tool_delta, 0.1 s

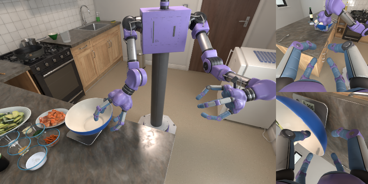R -180 565 507, -60 74 -30, 54 10 -84, 110, tips 0 -65 179, 61 -5 178, 0 65 179, -65 0 179. L 293 486 505, -94 34 2, -22 -67 71, 61, tips 0 40 179, 40 1 178, 0 -40 179, -40 0 178. Camera 1579, -2 61 79, 100 4 0

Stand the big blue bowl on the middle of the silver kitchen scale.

R502502490500500500501t500500500i504505500m500500500r500500500 L500500500i500500500m499500500r500500500
